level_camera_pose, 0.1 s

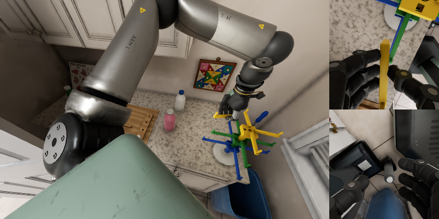R 236 1106 -303, -1 100 -1, -71 0 70, 40, tips 0 -30 145, 23 28 146, 0 28 146, -23 28 146. L 292 400 323, 8 99 6, -1 6 -100, 6, tips 0 12 144, 23 -13 146, 0 -11 146, -23 -10 147. Base. Head 45 48. Camera 1664, 0 74 67, 100 0 0
R559776174499600499429500570040t500500500i500500500m500500500r500500500 L573600331508599506499506400006t500500500i500500500m500500500r500500500 B500500500 E500500

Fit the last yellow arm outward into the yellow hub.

L579600327510599505485506401000t500477488i500513495m500512495r500514494
